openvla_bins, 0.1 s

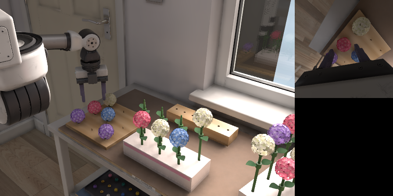R -202 -3 1160, -1 88 48, 97 -11 21, 64. Base. Camera 1408, 0 -88 -48

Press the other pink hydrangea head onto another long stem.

127 133 131 128 128 128 149 128 128 128
